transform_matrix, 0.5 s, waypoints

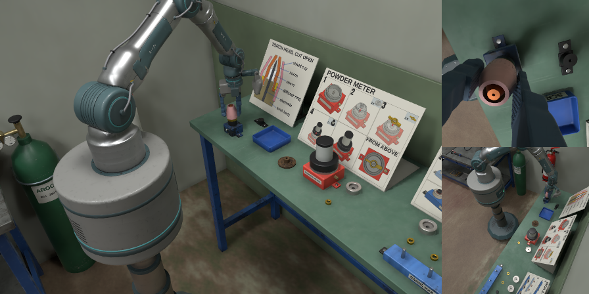R 621 158 96, 0 1 -100, 78 -63 0, 43. Camera -317 -992 1006, 48 65 -59, 76 -64 -11
matrix: 0.627 0.779 0.003 0.621 0.779 -0.627 0.008 0.158 0.008 -0.003 -1.000 0.096; gripper: 0.043

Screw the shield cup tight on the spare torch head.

matrix: 0.891 0.454 0.005 0.614 0.454 -0.891 0.006 0.153 0.007 -0.003 -1.000 0.096; gripper: 0.034
